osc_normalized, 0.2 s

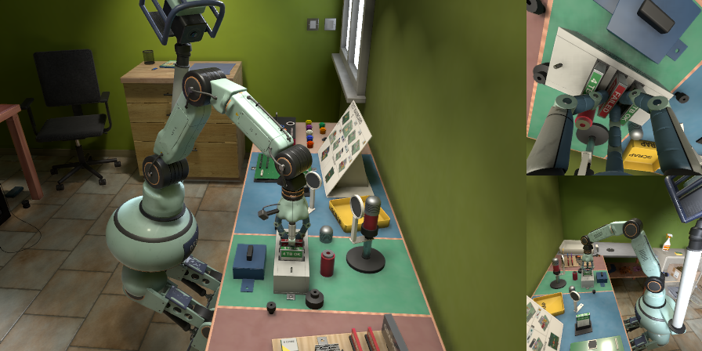R 437 -223 101, 0 1 -100, -13 99 1, 15, tips 0 -18 145, 12 8 144, -12 8 144. Base. Camera 557 -1151 820, -19 86 -48, 98 20 -2

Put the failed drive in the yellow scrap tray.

[0.000, 0.000, 0.000, 0.000, 0.000, 0.000, 0.74, 0.000, 0.099, -0.073, -0.083, -0.065, -0.087, 0.087, -0.064, -0.094, 0.000, 0.000, 0.000]
